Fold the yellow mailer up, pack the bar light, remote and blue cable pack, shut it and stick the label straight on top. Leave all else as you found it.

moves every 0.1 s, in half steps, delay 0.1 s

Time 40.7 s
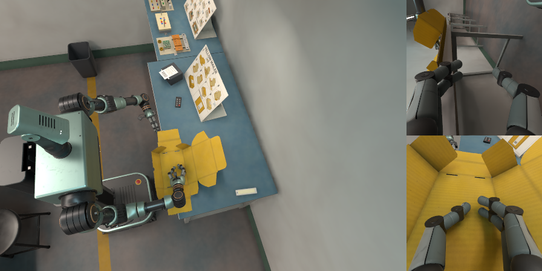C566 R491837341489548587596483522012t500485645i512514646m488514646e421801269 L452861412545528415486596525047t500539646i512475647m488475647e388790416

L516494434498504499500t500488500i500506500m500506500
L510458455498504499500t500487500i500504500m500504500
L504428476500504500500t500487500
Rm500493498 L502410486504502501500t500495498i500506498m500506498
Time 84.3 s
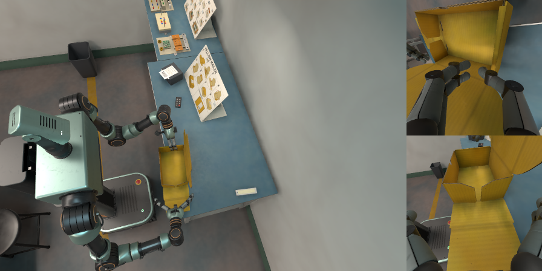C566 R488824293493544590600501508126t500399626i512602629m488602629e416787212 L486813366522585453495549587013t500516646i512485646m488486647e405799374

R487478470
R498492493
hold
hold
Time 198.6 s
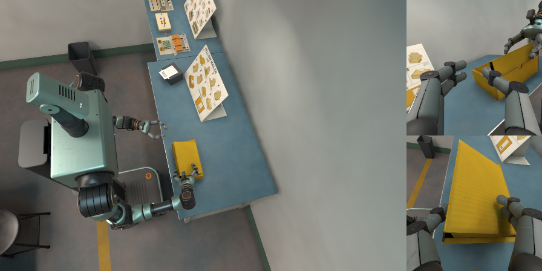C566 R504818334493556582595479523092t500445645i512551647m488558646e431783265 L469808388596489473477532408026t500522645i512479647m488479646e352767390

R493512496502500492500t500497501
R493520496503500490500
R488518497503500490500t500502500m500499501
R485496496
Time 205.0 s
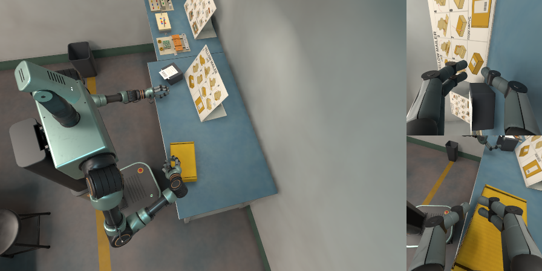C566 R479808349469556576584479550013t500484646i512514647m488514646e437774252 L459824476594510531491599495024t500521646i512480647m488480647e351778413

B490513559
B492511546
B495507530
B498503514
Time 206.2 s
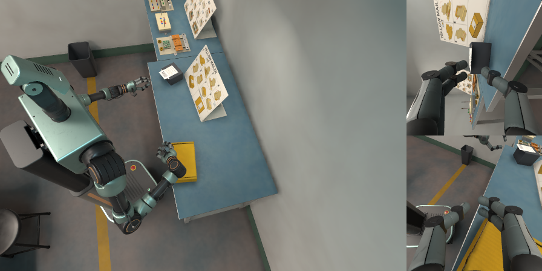C566 R470808363458556571576479561013t500484646i512514647m488514646e442774262 L438823491589509544493600494024t500521646i512480647m488480647e342779413

L569500555
L545498537
hold
L497498497
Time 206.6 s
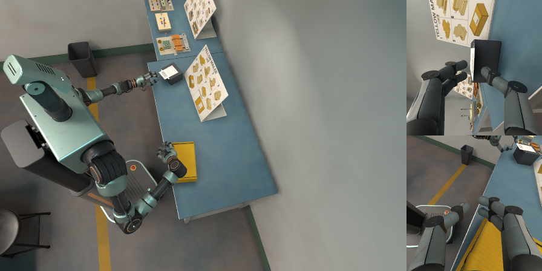C566 R471808364458556571576480561013t500484646i512514647m488514646e442774262 L448824499589510544492599494024t500521646i512480647m488480647e353778419

hold
hold
L500498500
L508498506t500499500i500501500m500501500
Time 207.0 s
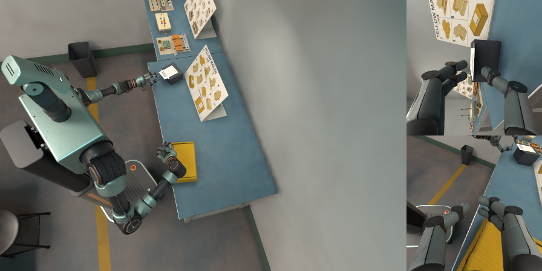C566 R470808363458556571576479561013t500484646i512514647m488514646e442774262 L448824499589510544492599494024t500521646i512480647m488480647e353778419

L518498515
L527500520
L531500523500502500500
L531500523
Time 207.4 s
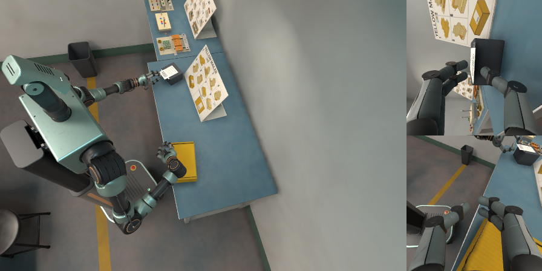C566 R470808363458556571576479561013t500484646i512514647m488514646e442774262 L453824503590510543492599494022t500520646i512481647m488481647e360777423

L529500524
L523500516
L512498507
L502498501
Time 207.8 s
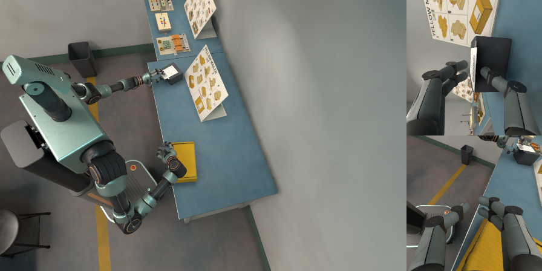C566 R470808363458556571576479561013t500484646i512514647m488514646e442774262 L458824507590510543492599494022t500520646i512481647m488481647e367775427

hold
hold
Lt500495500i500506500m500505500
hold
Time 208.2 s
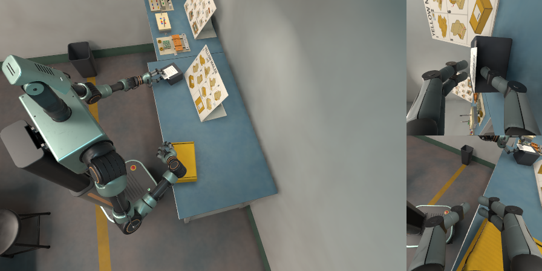C566 R470808363458556571576479561013t500484646i512514647m488514646e442774262 L458824507590510543492599494020t500519646i512482647m488482647e367775427

Lt500495500i500506500m500505500
Lt500495500i500506500m500505500
Lt500495500i500506500m500505500
Lt500495500i500506500m500506500
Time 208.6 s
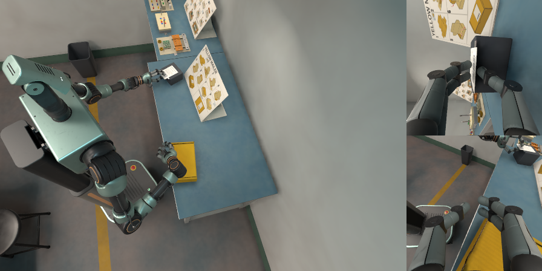C566 R470808363458556571576479561013t500484646i512514647m488514646e442774262 L458824507590510543492599494006t500512646i512490647m488488647e367775427

Lt500495500i500506500m500506500
Lt500495500m500506500
Lt500498499i500503499m500501499
Lt500495497i500505497m500504497
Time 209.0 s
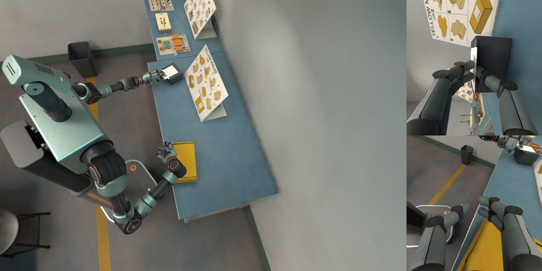C566 R470808363458556571576479561013t500484646i512514647m488514646e442774262 L458824507590510543492599494000t500508646i512493648m488493647e367775427

Lt500492495i500508495m500507496
Lt500491495
Li500509496m500507497
L497490497t500491496
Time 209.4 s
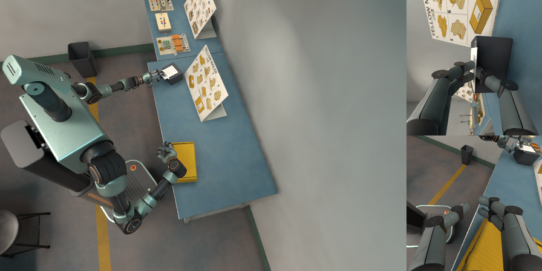C566 R470808363458556571576479561013t500484646i512514647m488514646e442774262 L458824507590510543492599494000t500507645i512494646m488493646e367775427

L497478497
L495462496
L494448495
L492430494
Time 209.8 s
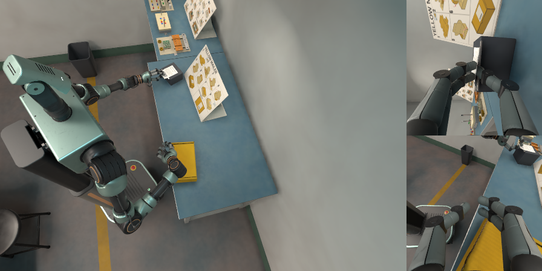C566 R471808364458556571576480561013t500484646i512514647m488514646e442774262 L458820506590511543491599493000t500511647i512500644m488497644e361776425

L489418491m500503499
L485428487i500505498m500505498
L488428490t500492496i500503499m500503499
L491446492
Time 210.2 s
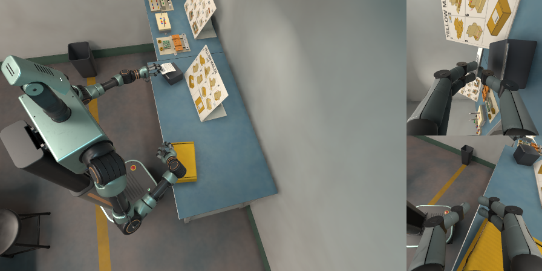C566 R470808363458556571576479561013t500484646i512514647m488514646e442774262 L455804504590510543491599494000t500510646i512498645m488496645e351777423

L495470496
hold
hold
hold
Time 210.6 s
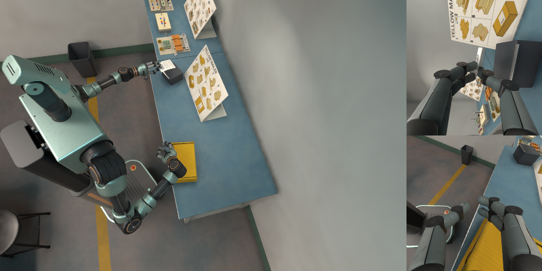C566 R470808363458556571576479561013t500484646i512514647m488514646e442774262 L455801504590510543492599494000t500510646i512498645m488496645e349777423

hold
R512494526499504504500 L512496461497510503500
R526492556500506510500 L525494422496518507500
R534490572498508512500 L532494402495522509500
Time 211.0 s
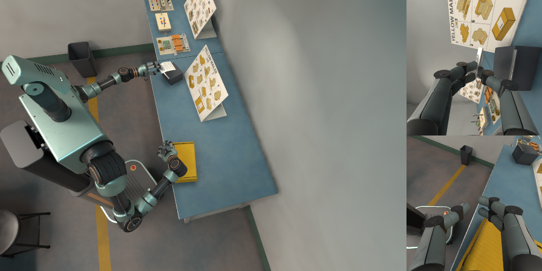C566 R473807369458555572578482559013t500484646i512514647m488514646e443777269 L457800497592513537489599493000t500510646i512498645m488496645e348778420

R535490571497508513500 L534494403497522510500
R535490568497508513500 L534492403498522509500
R535490568497508513500 L533492400498522509500t500492497i500504498m500504498
R535490568498510512500 L532494402495522509500
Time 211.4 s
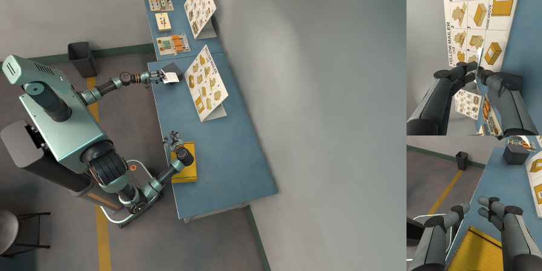C566 R480806383457552573583491555013t500484646i512514647m488514646e446782288 L465799476595520523481598493000t500510646i512498645m488496645e349780411

R533488569498510512500 L532494402495524509500i500505498m500505498
R532490568498508512500 L532492405495524509500
R533488569498508512500 L532492402497524510500t500491496
R535490568498510512500 L534494403498522509500t500490495i500506497m500506497
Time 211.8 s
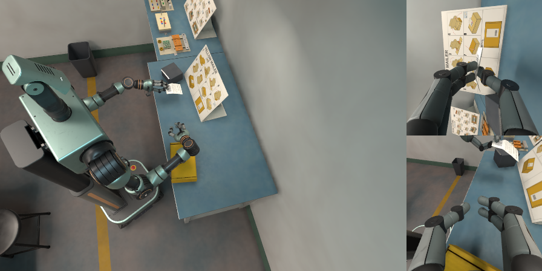C566 R487804398457550575586499550013t500484646i512514647m488514646e452782303 L472799456596527507474596493000t500510646i512498645m488496645e354783402

R536488569498510512500 L533494400496522507500t500489495
R535490568498508512500 L534492403495522509500
R530490564497508510500 L531492409495522509500
R520492542498506506500 L520494441498516506500
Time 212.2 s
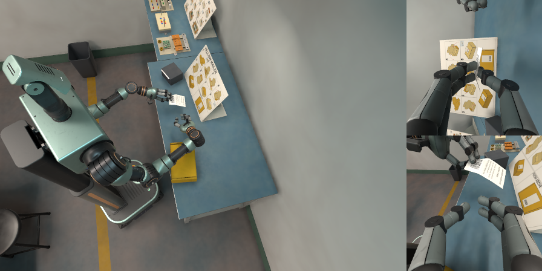C566 R495802412457547577589508545013t500484646i512514647m488514646e458778317 L479798436594533492467594495000t500510646i512499645m488496644e362783390

L506496477
Lt500491496m500505498
Lt500493497i500504498m500504499
hold
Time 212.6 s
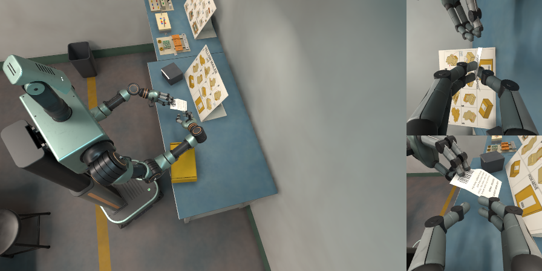C566 R496802415457547577589508544013t500484646i512514647m488514646e459778319 L480798433594534489466594496000t500510646i512499645m488496645e364783388

hold
B499498500
B495491500
B489481499
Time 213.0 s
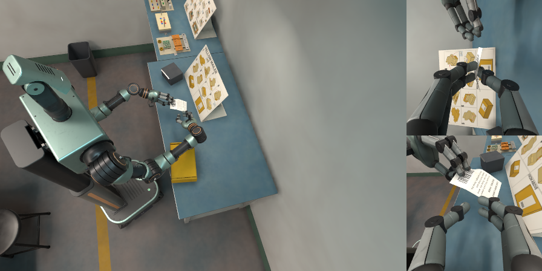C566 R496802414458547577589509544013t500484646i512514647m488514646e459778317 L480798433594534489466594496000t500510646i512498645m488496645e364783387

B483471499
B478461498
B474453498
B470446498
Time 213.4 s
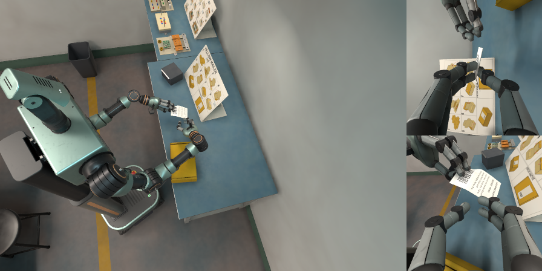C566 R499802396458547577590508544013t500484646i512514647m488514646e462778300 L483797415594533488466594496000t500510646i512498645m488496645e367783371

B467442498
B466440498
B466439498
B467442498
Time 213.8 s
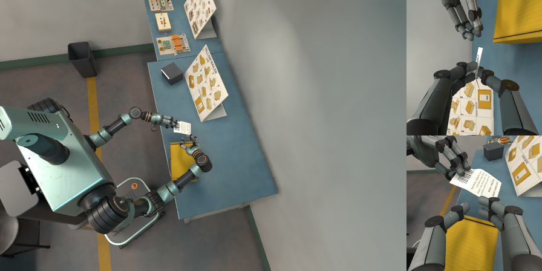C566 R505802367458547578590508543013t500484646i512514647m488514646e467778272 L489797387593534488466594497000t500510646i512498644m488496645e373783343

Li500505498m500505498 B467443497
B469447497
B474454498
B478460499
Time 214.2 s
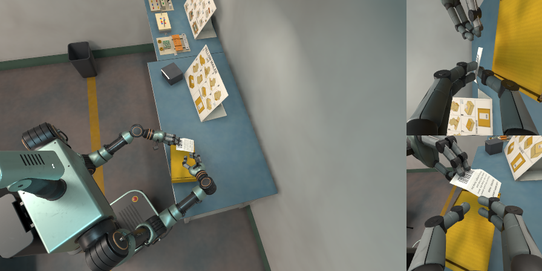C566 R509802341459547578590508542013t500484646i512514647m488514646e471778247 L493797361593534488466594497000t500510646i512499645m488496645e377783319

B484470499
B489481499
B494491500
hold
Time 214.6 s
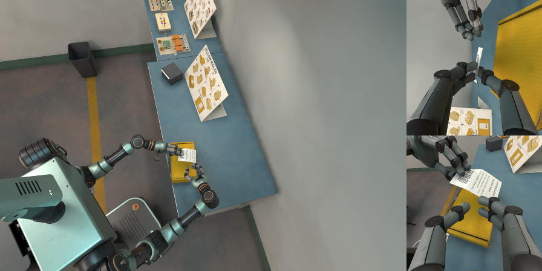C566 R511802331459547578590508542013t500484646i512514647m488514646e473777236 L496798350593534487466594497000t500510646i512499645m488496645e379783309

hold
hold
hold
hold
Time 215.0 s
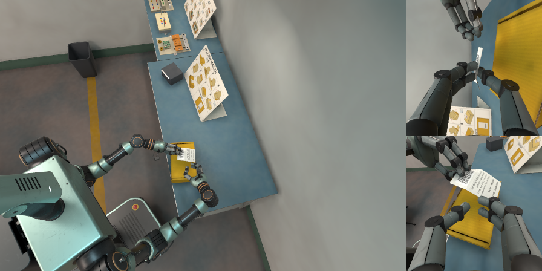C566 R511802332459547578590508542013t500484646i512514647m488514646e472778237 L495798352593534487466594497000t500510646i512499645m488496645e379783308

R498504509 L498522490501500506500
R496510525 L494548488500500510500
R493514535 L490560490498500512500
R494516533 L486552492498500512500
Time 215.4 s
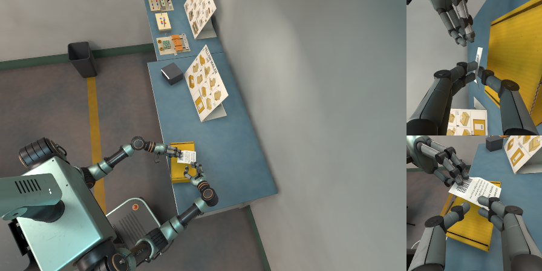C566 R510804336459547578590509543013t500484646i512514647m488514646e473777240 L494805349591538487461592496000t500510646i512499645m488496645e379783307

R493516531 L482544493500500513500
R495512529 L481538495501500511500
R493514528 L483534496500500510500
R494512526 L486530499499500507500
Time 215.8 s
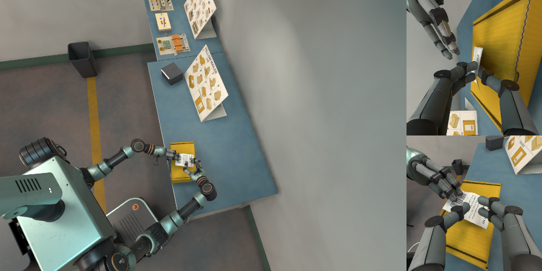C566 R510807342459547578590508542013t500484646i512514647m488514646e473775245 L491814348588545487454589496000t500510646i512499645m488496645e377783306

R495508519502500501500 L492518501499500504500
L497504500
hold
hold
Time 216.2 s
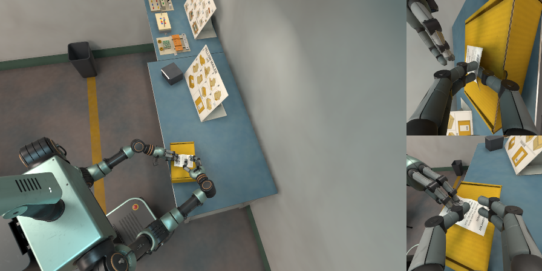C566 R509808345458546578590509543013t500484646i512514647m488514646e473774247 L490817349587547487452588496000t500510646i512499645m488496645e377783307

hold
hold
hold
R497496500
hold
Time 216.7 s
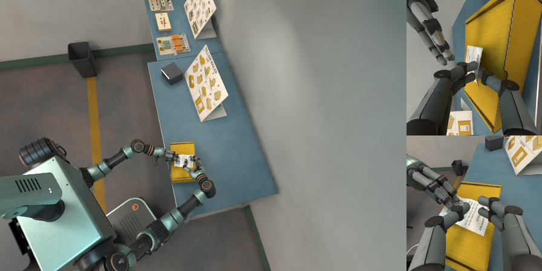C566 R509808345459546578590509542013t500484646i512514647m488514646e473774247 L490817349587547487452588496000t500510646i512499645m488496645e377783307

hold
hold
L498492499
L497486500500498500500
L494494501500490500500
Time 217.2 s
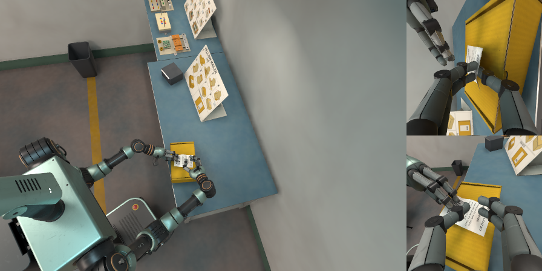C566 R509808345459546578590509543013t500484646i512514647m488514646e473774247 L490816349587547487452588496000t500510646i512499645m488496645e377783306

L492506501500484500500
L494508501500486500500
L497502500500494500500
hold
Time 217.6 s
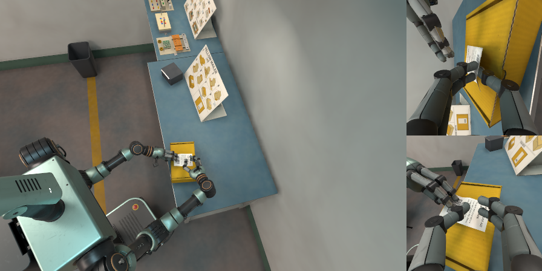C566 R509808345459546578590509543013t500484646i512514647m488514646e473774247 L489817349588547494452588491000t500510646i512499645m488496645e376783303

hold
R497522510498500499500 L498498499
R494544521
R494550521
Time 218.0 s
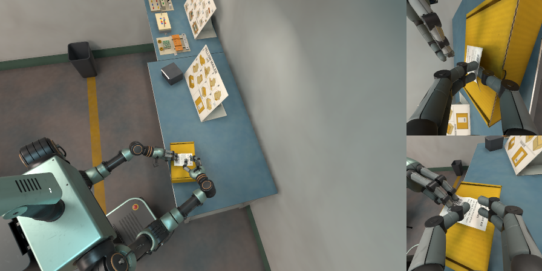C566 R509811346459547578590509543013t500484646i512514647m488514646e474773249 L489817349588547494452587492000t500510646i512499645m488496645e376783303

R496540512
R498532503
R498528499
R498522496
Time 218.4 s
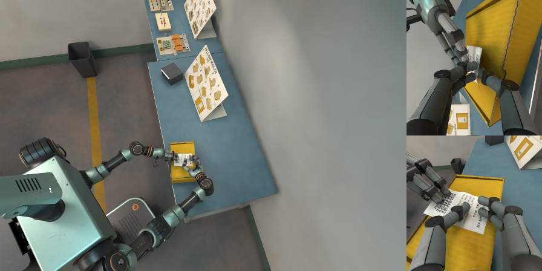C566 R509818349459546579590508543012t500484646i512514647m488512645e476771251 L489817349588547494452588492000t500511646i512498645m488497645e376783303

Rm500504502 Lt500491497i500506497m500505497
Rm500505503 Lt500490496i500508496m500506497
Rm500506504 Li500509495m500507496
Rm500507504
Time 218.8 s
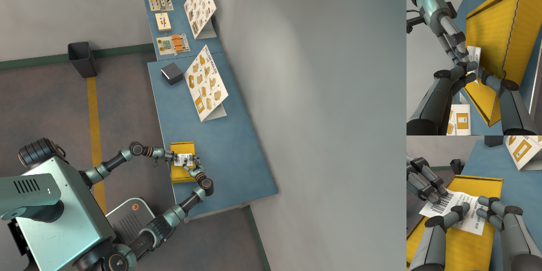C566 R509819350459546579590507543011t500484646i512514647m488510644e477770252 L489817349588547494452588492000t500511646i512498645m488497644e376783303

Rm500508504
Rm500510504 Lt500492497i500506497m500505498
L500496500t500497499i500502499m500501499
Rm500512505 L500494500t500501500i500499500m500499500
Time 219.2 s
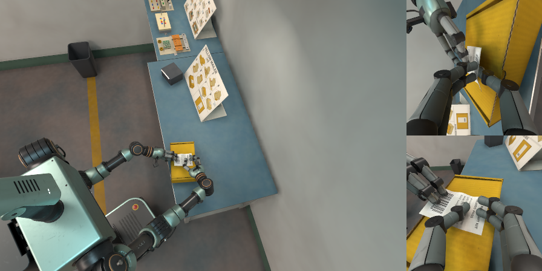C566 R509819350459546579590507543011t500484646i512514647m488510645e477770251 L489817349588547494452588492000t500511647i512498644m488498644e376783303

Rm500512505 L500492500t500502500i500498500m500498500
Rm500513505 L497492500t500503500i500497500m500496500
Rm500514505 L497492500t500504499i500495500m500495500
Rm500515505 L497494500t500505498i500490501m500492501
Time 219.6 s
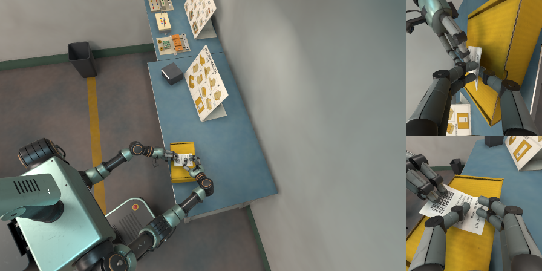C566 R509819349459546579590507543011t500484646i512514647m488510645e477771251 L489816349588547494452588492002t500515647i512496645m488495644e376783303

L497494500i500490502m500492502
Rm500516506 L496496499t500501498m500493502
Rm500517506 L493498499t500498498i500496501
Rm500518506 Lt500497498
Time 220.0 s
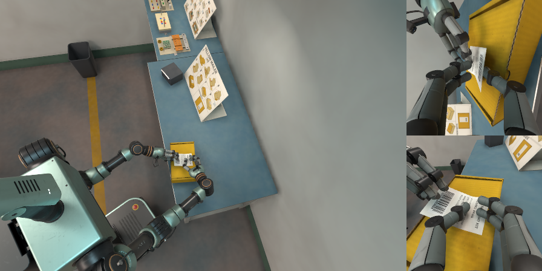C566 R509818349459546579590507543011t500484646i512514647m488511645e477771251 L490815349588547494453588492017t500521646i512486646m488486646e376783303

Rm500519506 L490498500t500496498
Rm500520506 Lt500496498
L490500500t500495498
Rm500521506 Lt500495498
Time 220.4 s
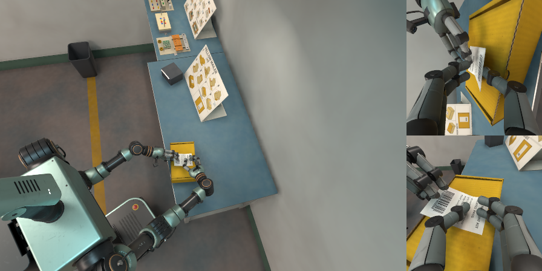C566 R509818349459546579590508543011t500484646i512514647m488511645e476771251 L489815349588547494453588492017t500520646i512485646m488485646e376783303

Rm500522506 L490500500t500495498
Lt500495498
Rm500523506 L492498501t500495498
Rm500524506 L492498501
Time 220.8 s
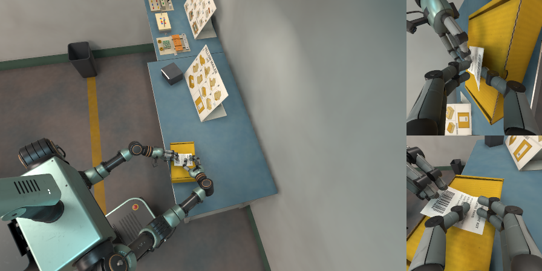C566 R509818349459546579590508543011t500484646i512514647m488511646e476771251 L489815349588547494453588492015t500518645i512485646m488485646e376783303

Rm500524506 L492498501
Rm500525506 L490498500
hold
Rm500526506 L490500500
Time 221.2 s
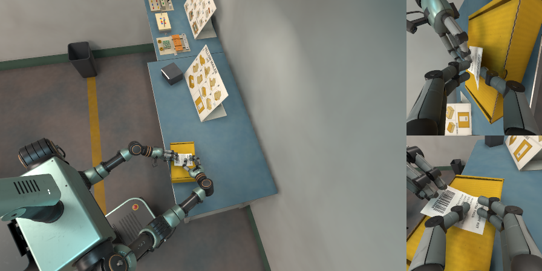C566 R509818349459546579590508543012t500484646i512514647m488512646e476771251 L488815349588547494453588492015t500517645i512485646m488485646e375783302

Rm500527506
L492500501
Rm500528506 L492498501
L492498501
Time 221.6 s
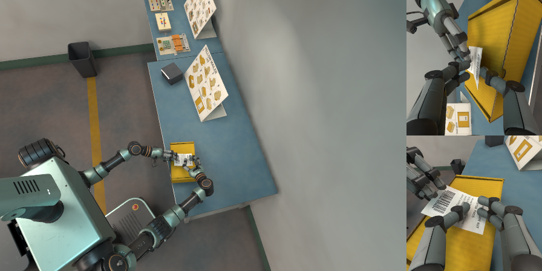C566 R508818349459546579590508543012t500484646i512514647m488512646e476771251 L488815349588547494453588492014t500517645i512485646m488485646e375783303

Rm500528506
Rm500529506 L492500501
L492500501t500497499
Rm500530506 L492500501
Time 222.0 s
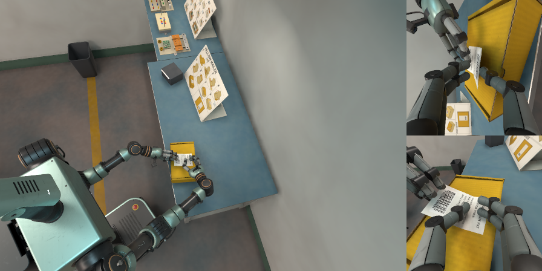C566 R508818349459546579590508543012t500484646i512514647m488512646e476771251 L487815349588547494453588492014t500517645i512485646m488485646e374783302

L492498501
hold
Rm500531506 L493500499
L493500499
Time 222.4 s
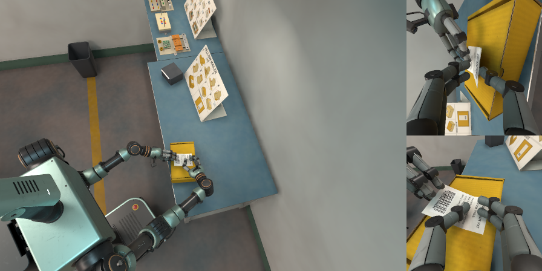C566 R508818349459546579590508543012t500484646i512514647m488513646e476771251 L486815349588547494453588492014t500516645i512485646m488485646e373783302

L492500501
Rm500532506
Rm500532505
L493500502
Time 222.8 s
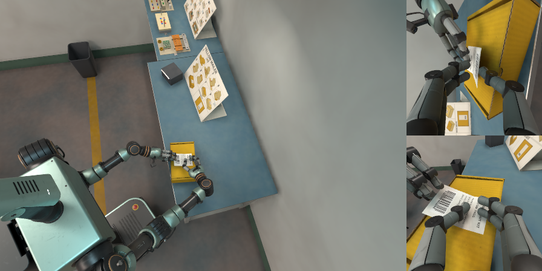C566 R508818349458546579590508543012t500484646i512514647m488513646e476771251 L486815349588547494453588492014t500516646i512485646m488485646e373783302

Rm500532505 L494500501t500499499
Rm500531505
Lt500502501
hold
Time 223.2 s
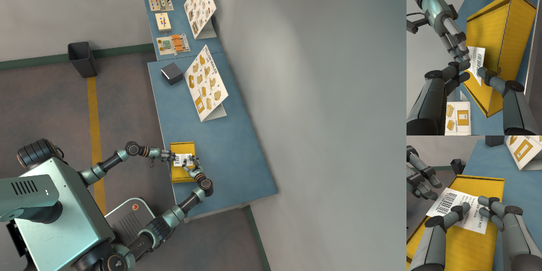C566 R508818349459546579590507543014t500484646i512514647m488516647e476771251 L485814348588547494453588492013t500515645i512485646m488485646e372783302

hold
Rm500529505
L503504505
L505504507
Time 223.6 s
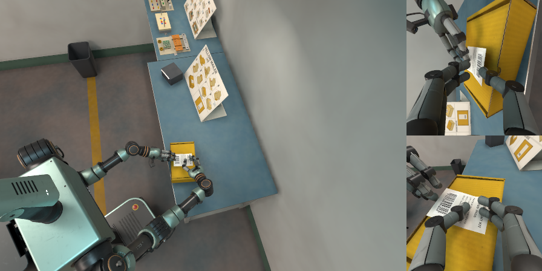C566 R508818349459546579590507543014t500484646i512514647m488516647e476771251 L485815348588547494452588492014t500516645i512485646m488485646e372783302

L505504507
hold
Rm500528505
hold
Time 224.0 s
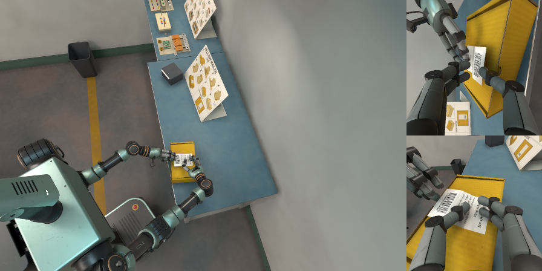C566 R508818349459546579590507543014t500484646i512514647m488516647e476771251 L485815349588547494452588492014t500516645i512485646m488485646e373783303

hold
L489500501
Rm500527505 L473498502t500505500i500495500m500495500
L458494508t500513500i500487500m500487500
